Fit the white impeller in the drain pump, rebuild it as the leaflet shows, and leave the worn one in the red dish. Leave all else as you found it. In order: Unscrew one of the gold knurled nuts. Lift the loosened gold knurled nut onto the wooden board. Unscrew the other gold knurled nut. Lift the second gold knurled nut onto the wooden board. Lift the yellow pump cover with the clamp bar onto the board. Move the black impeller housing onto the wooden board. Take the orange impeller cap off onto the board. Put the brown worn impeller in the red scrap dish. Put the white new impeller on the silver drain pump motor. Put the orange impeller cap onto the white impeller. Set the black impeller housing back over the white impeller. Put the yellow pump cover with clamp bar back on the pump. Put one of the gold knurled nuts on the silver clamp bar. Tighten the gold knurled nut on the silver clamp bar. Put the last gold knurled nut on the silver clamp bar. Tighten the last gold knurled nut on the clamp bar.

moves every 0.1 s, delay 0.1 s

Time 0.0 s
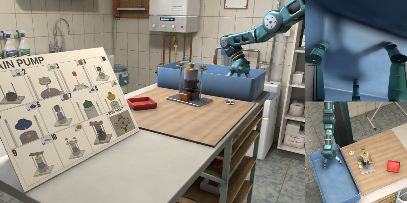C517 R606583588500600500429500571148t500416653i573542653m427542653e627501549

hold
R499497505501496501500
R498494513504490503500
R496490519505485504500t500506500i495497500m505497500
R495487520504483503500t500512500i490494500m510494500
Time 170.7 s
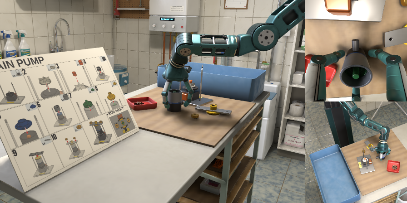C517 R524578520500600500534500406067t500460653i537522652m463521652e595512502

Rt500506500i496498500m504497500
Rt500506500i496497500m504497500
Rt500506500i496497500m504497500
Rt500506500i496497500m504497500
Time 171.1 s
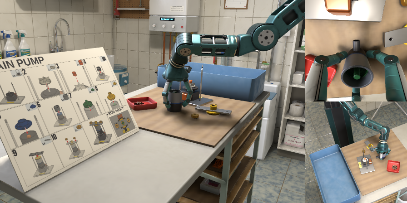C517 R524578520500600500534500406056t500467653i533519652m467519653e595512502

Rt500502499i499500500m501500500
Rt500507497i492495497m508495497
Rt500514495i484491494m516491494
Rt500518493i478487491m522488491
R500500500i479488492
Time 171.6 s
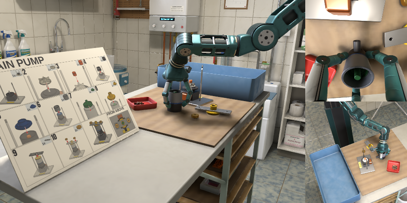C517 R524578520500600500534500406051t500469652i531518652m469518652e595512502

hold
hold
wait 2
R500487501
R501474502
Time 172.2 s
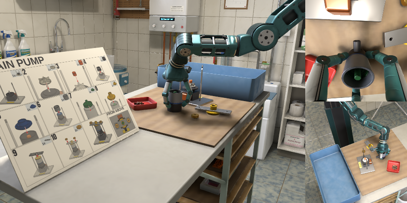C517 R524578520500600500534500406050t500470652i531518652m470518652e595512502

R504462508
R509456515
R513455523500501500500
R516458528
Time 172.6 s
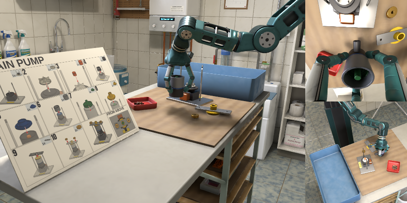C517 R526562524499600500534500406050t500470652i531518652m470518652e597514503

R518462531500501499500
R520465534500501499500
R521470537500502499500
R522476539
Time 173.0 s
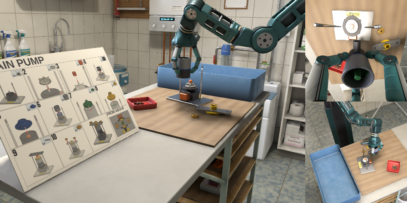C517 R534546538500600500532500405050t500470652i531518652m470518652e599515509

R522490539500501500500
R521506536500501500500
R515525525
R507536513
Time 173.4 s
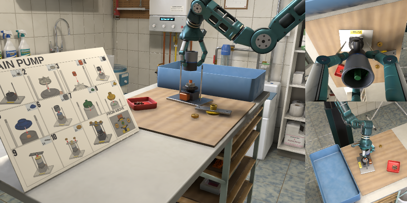C517 R542545553500600499531499405050t500470652i531518652m470518652e603517517

R502533503
R500522500501501500500
R500511499
hold
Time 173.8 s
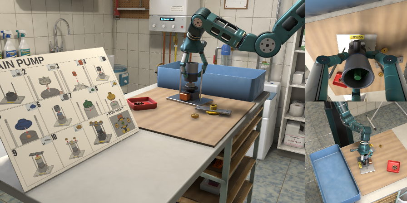C517 R543557555500600500530500405050t500470652i531518652m470518652e607520517

hold
Rt500516494i479489492m521489492
Ri479489492m521489492
Ri479489492m521489492
Ri478489492m521489492
Ri478489492m521489492
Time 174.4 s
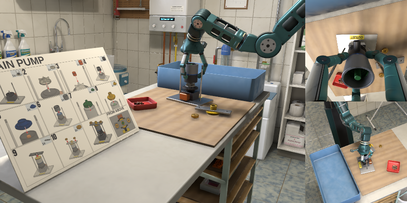C517 R543557555500600500530500405050t500470652i531518652m470518652e608520517

Ri478489492m521489492
Ri479489492m522489492
R500500500i478489492m522489492
R500506500i478489492m522490492
R499512500500501500500i478489492m521490492
R500515500i478489492m521490492
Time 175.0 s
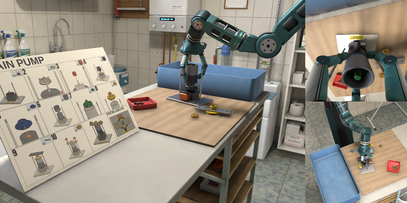C517 R543559555500600500530500405050t500470652i531518652m470518652e608521517

R500514500500501500500i478489492m522490492
R501509500i478489492m522490492
Ri478490492m522490492
Ri478490492m522490492
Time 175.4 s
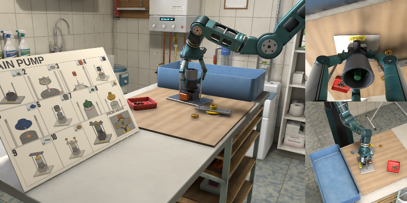C517 R543563555500600500529500404050t500470652i531518652m470518652e609521517

R500501500i478490492m522490492
Rt500512496i483492495m517492495
Rt500504499i494497499m506497499
Rt500499500i501500500m499500500
Rt500499500
Rt500499500i501501500m499501500
Rt500498500i502501500m498501500
Rt500493500i505503500m495503500
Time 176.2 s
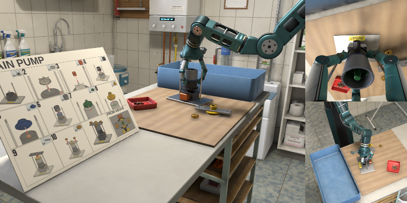C517 R543563555500600500528500404055t500468652i533519652m468519652e609521517

Rt500487500i509505500m491505500
Rt500490500i506504500m494504500
Rt500494500i502501500m497501500
hold
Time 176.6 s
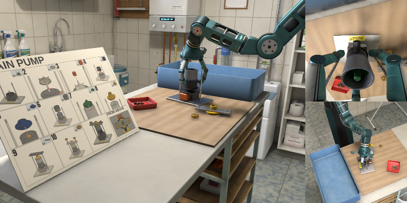C517 R543563555500600500529500404073t500456653i540523652m461523652e609521517

R500499500
hold
R500499500
R500497500
R500486500
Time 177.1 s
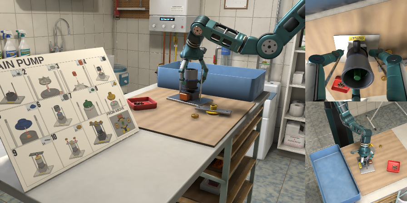C517 R543563555500600500529500404074t500455653i539523652m461523652e609521517

R500473500
R500460500
R500452499
R502453494500499500500
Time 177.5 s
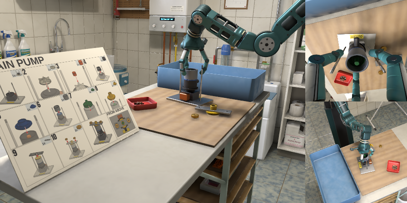C517 R543550555500600500529500404074t500455653i539523652m461523652e606519517

R505463486500497500500t500503500i498499500m502499500
R511483472500495499500t500509500i493496500m507496500
R516500459500493499500t500512500i490494500m510494500
R518515452499492499500t500512500i490494500m510494500
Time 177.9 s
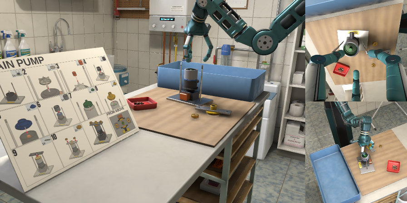C517 R546538547500600500533501406064t500461653i535520652m464521652e604518516

R518522452499491500500i490494500m510494500
R517528454500492500500t500505500i496498500m504498500
R517531457500492499500t500504500i496498500m504498500
R516534459499493499500t500503499i497498499m503498499
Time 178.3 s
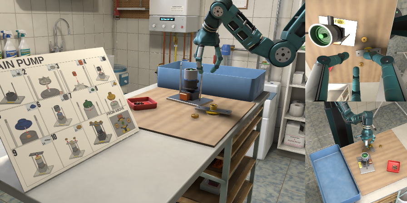C517 R554548527500600501544501410043t500471653i526515652m474515652e614527506

R514535462499493500500t500508497i490494496m510494496
R512537468499494500500t500501500i499499500m501499500
R510536475499495500500t500505499i494496498m506496498
R506528485t500497501i504502502m497502502
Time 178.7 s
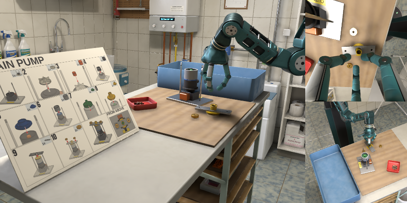C517 R560563512500600500553500415031t500476651i520512651m479512651e627533499

R502518494t500497501
R500509499500500500500
hold
hold
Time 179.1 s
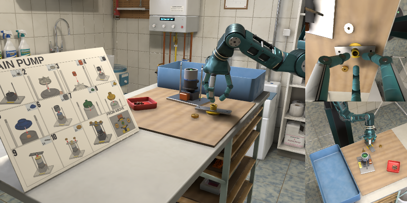C517 R561569509500600500554500416036t500473652i523513652m477513652e632534498

hold
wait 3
R500509503500499500500
R501518505500497500500
R501522504
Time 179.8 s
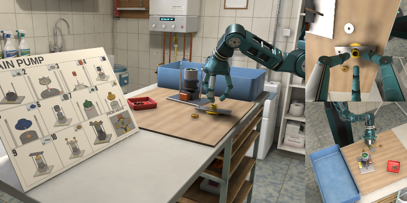C517 R561571510500600500554500416037t500473652i523513652m477513652e633534498

R500518502
R500510501
R500503500
hold
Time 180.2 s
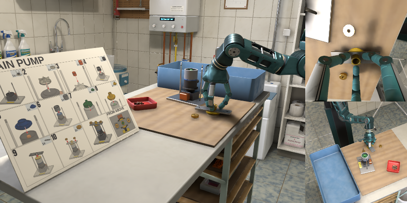C517 R561578511500600500556500417037t500473652i523513652m477513652e635535499

Rt500503500i498499500m502499500
Rt500505500i496498500m504498500
Rt500505500
Rt500505500i496498500m504498500
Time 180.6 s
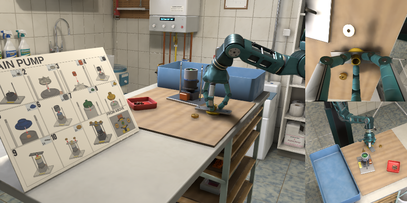C517 R561578511500600500556500417031t500477652i521512652m479512652e635535499

Rt500505500i496498500m504498500
Rt500505500i496498500m504498500
Rt500505500i496498500m504498500
Rt500499500i498499500m499500500
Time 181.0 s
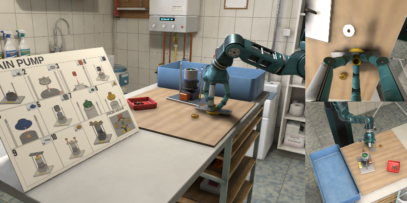C517 R561578511500600500556500417021t500482653i517510653m483510653e635535499

Rt500506497i493496496m507496496
Rt500512494i485492492m515491492
hold
hold
R500487500
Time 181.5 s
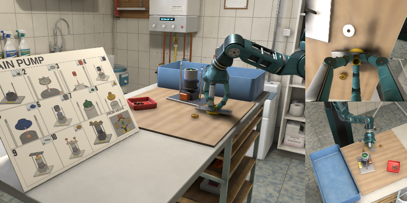C517 R561578511500600500556500417019t500483652i516509652m484509652e635535499

R500473501
R498459503t500511494i486492492m514492492
R497452506500501500500t500512494i485491491m515491491
R495449512500503500500t500514493i483490490m517490490
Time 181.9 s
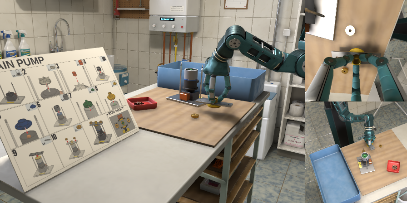C517 R561568511500600500556500417018t500484652i516509652m484509652e632534499

R493450518500504500500t500515493i481489489m519489489
R490455525500505499500
R487459531500506499500
R485466538500507499500
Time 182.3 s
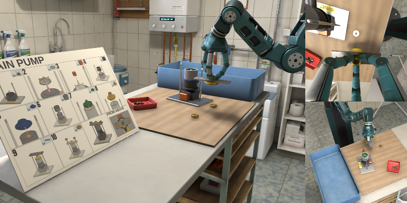C517 R558548518500600500552500414018t500484652i516509652m485509652e620530501

R483472542500507500500
R482479545500508500500
R481485547501509500500
R482493546501509500500
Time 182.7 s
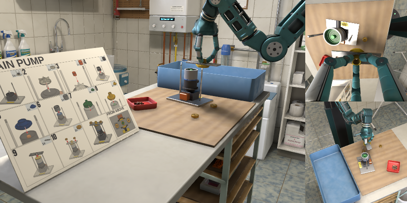C517 R551536535500600499542499409018t500484652i516509652m485509652e607521510

R483500542500508501500
R488507529500506501500
R493511516
R498508505501501501500
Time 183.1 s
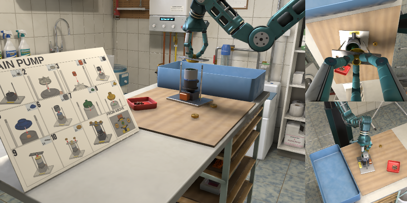C517 R544535552500600499532499405017t500485652i516509652m485509652e601515518

R500503501
hold
hold
hold
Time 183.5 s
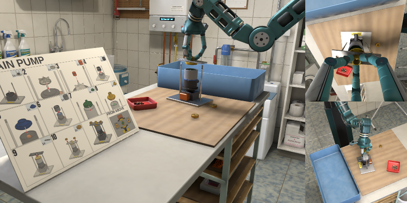C517 R543537554500600500531500405017t500485652i516509652m485509652e601515519

hold
hold
hold
R500501500500497500500
R501503500500491500500
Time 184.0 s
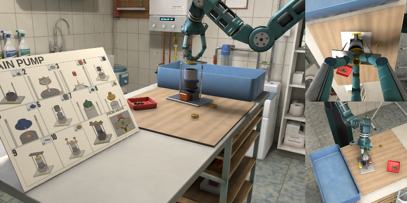C517 R543537554500600500531500405017t500485652i516509652m485509652e601515519

R501505501500490500500
R501505501
R500505500
R500505500
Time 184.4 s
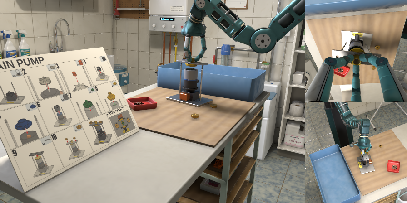C517 R543539554500600500540500409017t500485652i516509652m485509652e603517519

R500505499
R500504500i480490489m520490489
R500504500i480490489m520490489
R501505500i480490489m520490489
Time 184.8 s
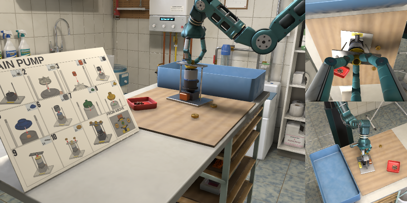C517 R543541554500600500540500409017t500485652i516509652m485509652e604517519

R501505500i480490489m520490489
R500504500i480490489m520490489
R500504500i480490489m520490489
R500505500t500514493i480490489m520490489
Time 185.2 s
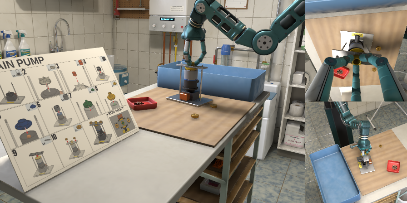C517 R543543554500600500540500409017t500485652i516509652m485509652e605518518

R500505500i480490489m520490489
Ri480490489m520490489
Ri480490489m520490489
Ri480490489m520490489
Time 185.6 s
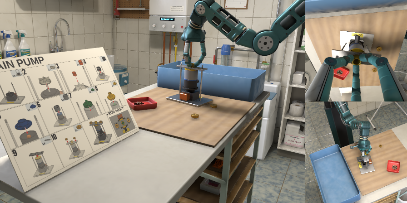C517 R543545554500600500540500408017t500485652i516509652m485509652e605518518

Ri480490489m520490489
Rt500507497i489495495m510495495
Rt500499500i499500500m501500500
Ri501500500m499500500
Rt500499500i501501500m499501500
Rt500498500i501501500m499501500
Rt500497500i502501500m498501500
Rt500491500i507504500m493504500
R500500500t500490500i508505500m492505500
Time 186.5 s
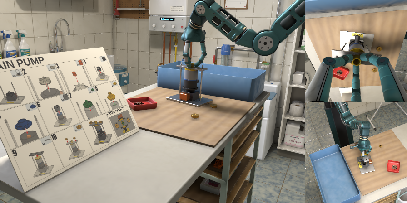C517 R543545554500600500540500408023t500481652i518510652m482510652e605518518

Rt500490500i508505500m495503500
Ri506503500m499501500
Rt500499500i500500501
Rt500506499i493496498m506496498
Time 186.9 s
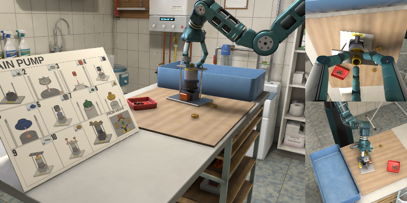C517 R543545554500600500540500408042t500470652i526515652m476514652e605518518

R500499500t500513496i485491494m514492494
Rt500516494i480488491m519489491
R500492500t500513495i484491493m516491492
R500479499t500492504i509505505m490506505
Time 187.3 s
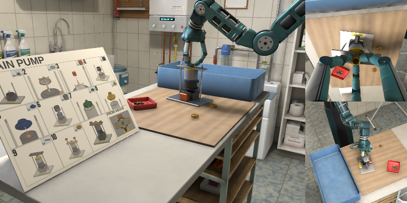C517 R543545554500600500540500408019t500481649i515509648m486508648e605518518

R499472492t500490504i511506505m487507505
R499475478t500489504i512507505m486508505
R499489465500501499500t500497501i504503501m495503501
R498508455500502499500t500501500i499500500m501499500
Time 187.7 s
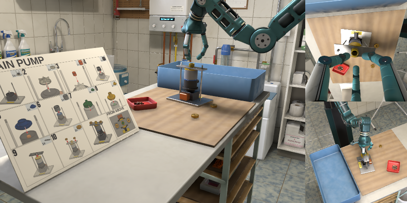C517 R543535550499600500540500408040t500472653i524514653m475514653e602516517

R498524452i497498499m503498499
R498530453500502500500i498499499
R498533456
R499535458499502500500
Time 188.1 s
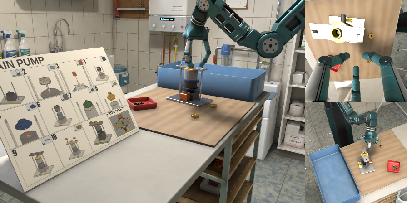C517 R543542531500600500538500407038t500472653i524514653m476514653e605520507

R499537458
R498538459500501500500
R498538459500501500500
R498538460500502500500
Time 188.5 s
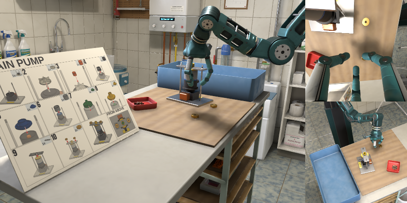C517 R542558513500600500536500407038t500473653i523513652m476514653e610524498

R499533466
R499526475
R500516485
R500507493
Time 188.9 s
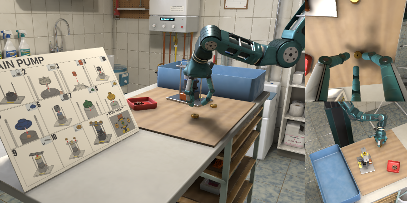C517 R542572499500600501534500406038t500473653i523513652m476514653e612525493

hold
hold
hold
hold
hold
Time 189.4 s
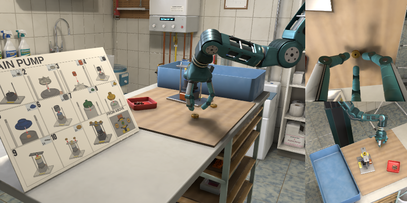C517 R542573497500600500534500406038t500473653i523513652m476514653e612525492

hold
R500510501
R499520501
R500523501
R500518501
